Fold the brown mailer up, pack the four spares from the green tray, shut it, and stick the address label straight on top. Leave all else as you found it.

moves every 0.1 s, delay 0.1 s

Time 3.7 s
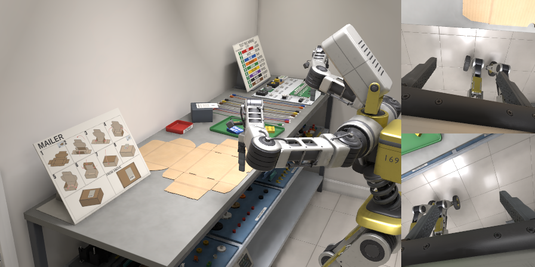C522 R641663759500600500561500579110e620619691 L545677607500600500561500579110e545632536

hold
B500500496
B500500486
B500500472
B500500459
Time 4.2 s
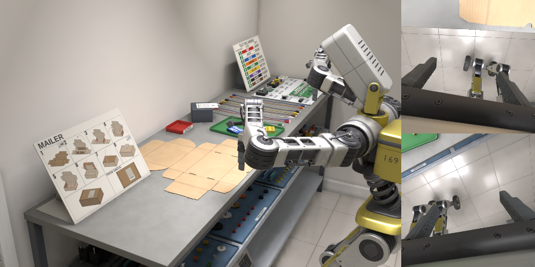C522 R648662760500600500565500576110e624619693 L546677612500600500564500577110e542632541

R502500500 L500500501 B500500448
R502500500 L500500501 B500500439
L501500501 B500500432
B500500428
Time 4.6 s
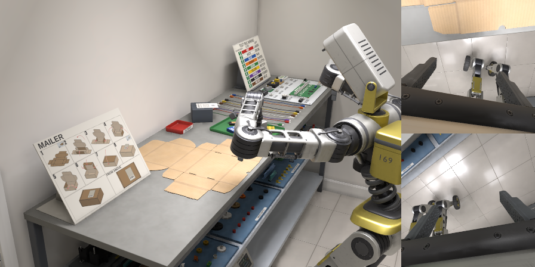C522 R677662759500600500578500563110e641619697 L549677632500600500577500564110e533632563

B500500427
B500500429
R500500500 B500500434
B500500441
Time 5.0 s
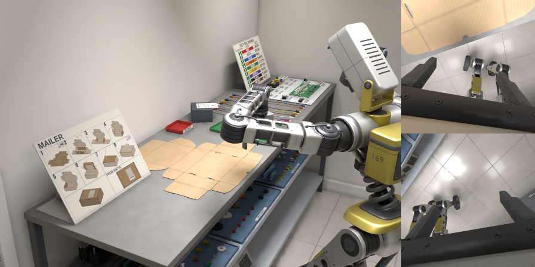C522 R711663750500600500589500545110e662618698 L559677655500600500589500545110e527632591

B500500450
B500500461
R499500500 B500500473
L499500499 B500500487
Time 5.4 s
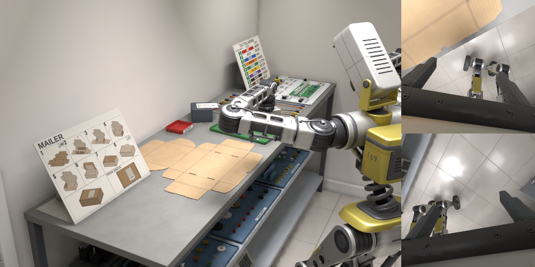C522 R729663742500600500594500533110e674619697 L566677667500600500594500534110e527632607

R498500501 B505500497
B516500501
B530500501
B543500501
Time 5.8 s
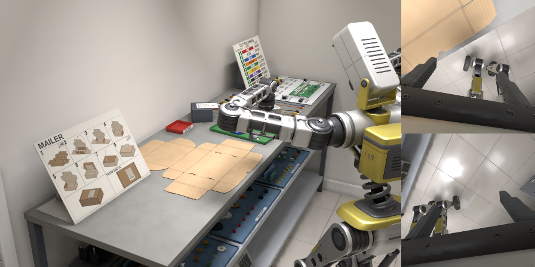C522 R727662748500600500594500533110e672619703 L564677673500600500594500533110e524632614

R500501501 B553500500
B558500500
B559500500
B556500500
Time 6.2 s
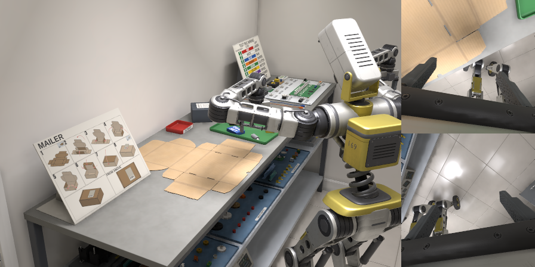C522 R718663772500600500594500533110e664619727 L556677697500600500594500534110e516632637

B549500500
B539500500
B527500500
B513500500
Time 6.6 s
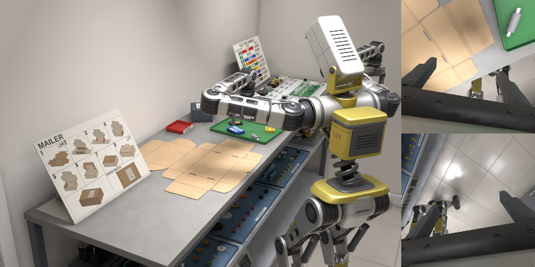C522 R712663790500600500594500533110e658619744 L549677714500600500594500533110e510632654

B502500504
B498500511
B499500521
R499500501 L499500500 B500500531
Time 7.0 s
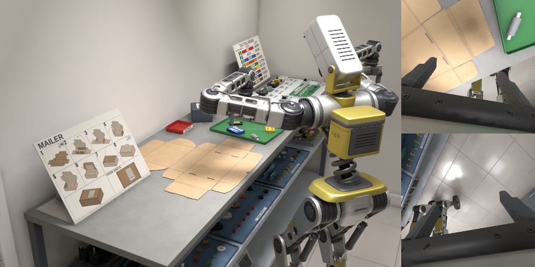C522 R708662792500600500593500536110e654619745 L547677711500600500593500537110e510632650

R498500501 B501500541
L499500499 B501500549
B500500556
B500500563
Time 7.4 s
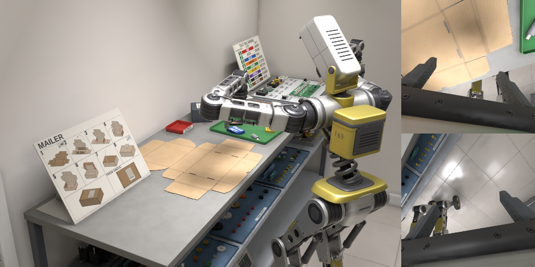C522 R685663801500600500587500549110e640619746 L539677697500600500587500550110e511632631

R500500500 B500500569
R499500500 B500500573
R499500500 B500500576
L500500499 B500500578
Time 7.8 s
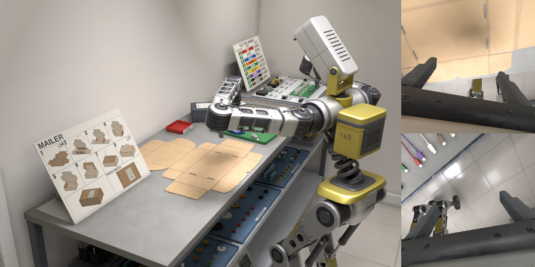C522 R655663807500600500576500565110e624619745 L532677677500600500575500566110e516632610

B500500578
B500500577
B500500576
B500500573
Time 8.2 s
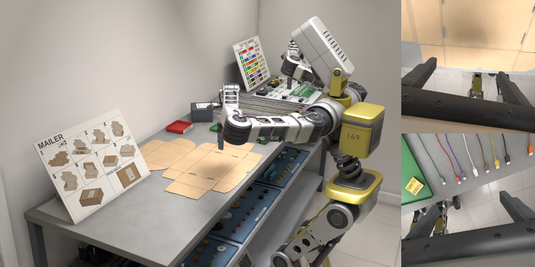C522 R613663805500600500556500583110e597619736 L529677646500600500555500583110e534632575

B500500568
B500500562
B500500555
L500500501 B500500547
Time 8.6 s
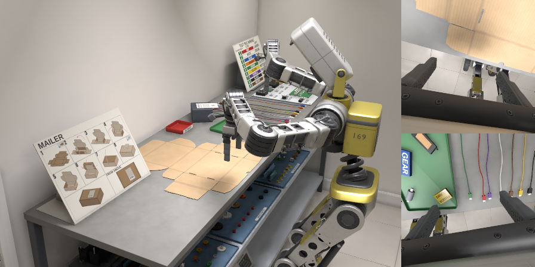C522 R583662797500600500538500592110e581619726 L531677625500600500538500593110e550632556

R501500501 B500500539
B500500530
B500500520
R501500500 L500500501 B500500509
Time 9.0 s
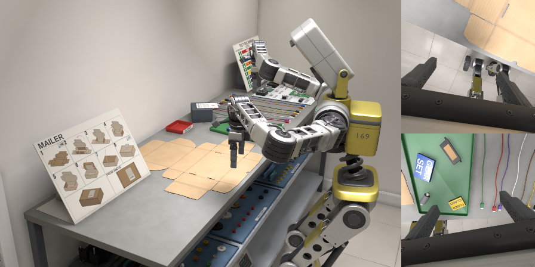C522 R570662791500600500530500595110e575619721 L534677615500600500529500596110e558632549

hold
R501500501
hold
R500500500
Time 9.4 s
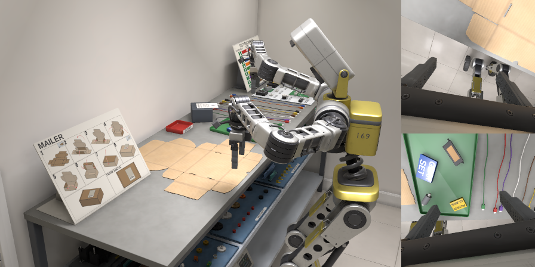C522 R569663791500600500529500596110e574619720 L534677615500600500528500596110e560632548

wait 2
R500499500 L500499500
R500494500e500494500 L500494500e500494500
R500486500e500486500 L500486500e500486500
R500479500e500480500 L500479500e500480500
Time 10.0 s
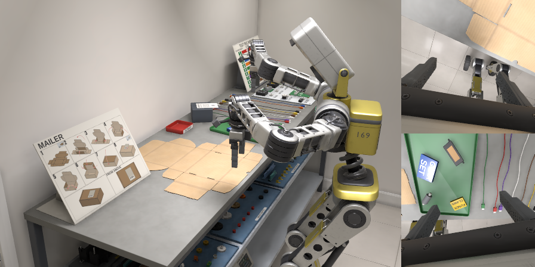C522 R569659791500600500529500596110e574616720 L534674615500600500528500596110e560629548

R500476500e501477500 L500476500e500478500
R500475500e501478501 L500476500e500478501
R500479500e500481500 L500480500e500481500
R500482500e500481500 L500482500e500482500
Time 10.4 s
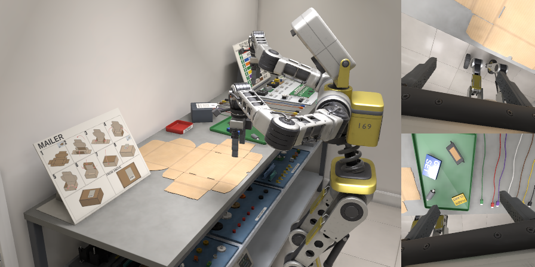C522 R569649791500600500529500596110e574606720 L534663615500600500528500596110e560620548

R500487500e499483499 L500486500e500483499
Re499490499 Le500489499
hold
hold
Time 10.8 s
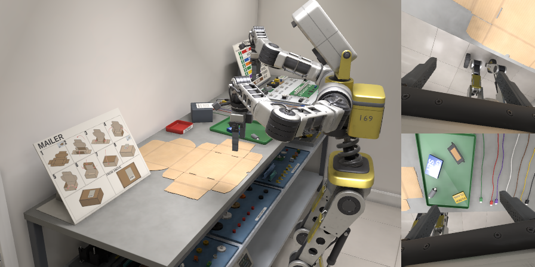C522 R569646791500600500529500596110e574601720 L534660615500600500528500596110e560615548

hold
hold
R519474521510506500500
R538449542521512500500
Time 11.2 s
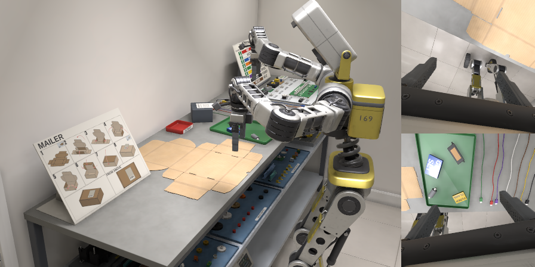C522 R572641795500600506532494594110e575600721 L534660615500600500528500596110e560615548

R550435545525515500500
R555431540526516499500
R557429531526516498500
R560428523525517497500
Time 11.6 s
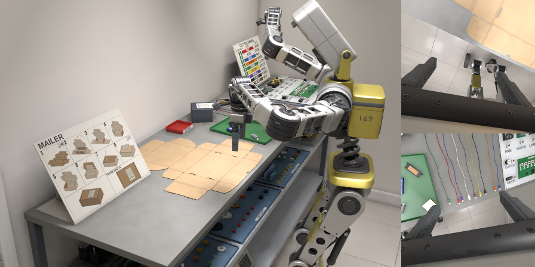C522 R596611812507590542552460575110e579592725 L534660615500600500528500596110e560615548

R561428514525517497500
R560429505524516496500e509484499
R558429495523516495500e508486497
R558430487523517494500e507489498
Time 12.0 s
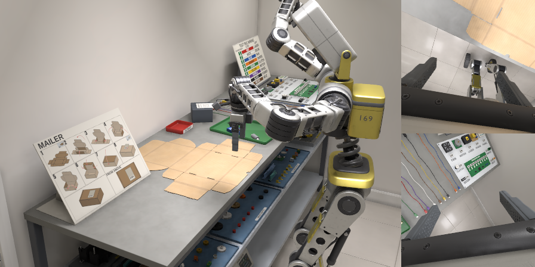C522 R622580815525569568565436541110e583585725 L534660615500600500528500596110e560615548

R557431478524518493500e505492497
R556429469524519492500e504493497
R553428458524520491500
R550430448524520490500
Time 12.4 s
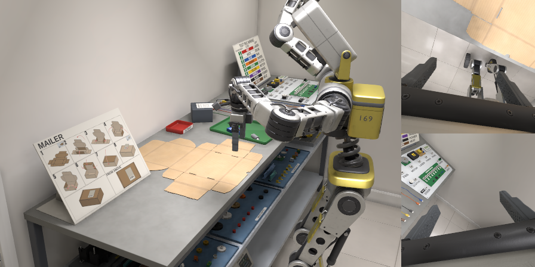C522 R644552804549542576563423502110e585582724 L534660615500600500528500596110e560615548

R542434440524520489500
R534438434523521488500
R525444430522521488500
R516449426521521487500
